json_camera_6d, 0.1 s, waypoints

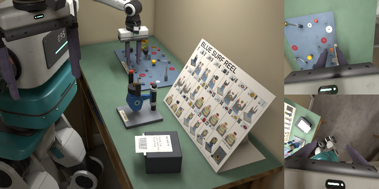R -204 -27 660, -1 82 57, -78 35 -52, 128. L -42 -152 1451, -2 83 56, -95 16 -27, 36. Base. Camera 757, 1 -83 -56
{"right": {"position": [-0.204, -0.027, 0.660], "rotation": [0.630, 0.445, -0.636, -0.776, 0.351, -0.524], "gripper": 0.128}, "left": {"position": [-0.042, -0.152, 1.451], "rotation": [0.312, 0.540, -0.782, -0.950, 0.162, -0.267], "gripper": 0.036}, "base": [0.000, 0.000, 0.000]}

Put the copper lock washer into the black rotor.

{"right": {"position": [-0.203, -0.028, 0.661], "rotation": [0.633, 0.444, -0.634, -0.774, 0.349, -0.528], "gripper": 0.128}, "left": {"position": [-0.042, -0.141, 1.475], "rotation": [0.472, 0.499, -0.727, -0.881, 0.260, -0.395], "gripper": 0.036}, "base": [0.000, 0.000, 0.000]}
